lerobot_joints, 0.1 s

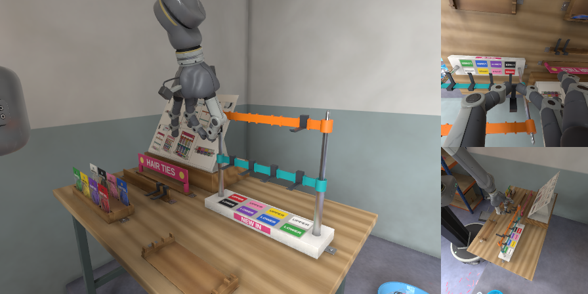R joints 27 25 11 125 -21 15 -68, 551 -142 252, 29 -7 -95, 44 89 7, 5, tips 0 -16 175, 30 95 177, 0 12 178, -30 95 176. Torso joints 868. Base. Camera -41 -343 375, 93 26 -25, 26 -96 -1
{"j1.pos": 26.7, "j2.pos": 24.6, "j3.pos": 11.4, "j4.pos": 125.4, "j5.pos": -20.7, "j6.pos": 15.2, "j7.pos": -68.0, "grip.pos": 4, "thumb_x.pos": 0.0, "thumb_y.pos": -16.3, "thumb_z.pos": 175.4, "index_x.pos": 30.3, "index_y.pos": 94.5, "index_z.pos": 176.5, "middle_x.pos": 0.0, "middle_y.pos": 12.4, "middle_z.pos": 177.6, "ring_x.pos": -30.3, "ring_y.pos": 95.3, "ring_z.pos": 176.3, "t1.pos": 868.4, "forward.pos": 0.0, "left.pos": 0.0, "turn_left.pos": 0.0}

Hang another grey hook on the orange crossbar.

{"j1.pos": 38.0, "j2.pos": 22.0, "j3.pos": 17.3, "j4.pos": 124.8, "j5.pos": -18.1, "j6.pos": 19.8, "j7.pos": -78.9, "grip.pos": 0, "thumb_x.pos": 0.0, "thumb_y.pos": -11.1, "thumb_z.pos": 173.5, "index_x.pos": 30.3, "index_y.pos": 94.4, "index_z.pos": 176.6, "middle_x.pos": 0.0, "middle_y.pos": 3.5, "middle_z.pos": 174.0, "ring_x.pos": -30.3, "ring_y.pos": 94.9, "ring_z.pos": 176.5, "t1.pos": 868.7, "forward.pos": 0.0, "left.pos": 0.0, "turn_left.pos": 0.0}
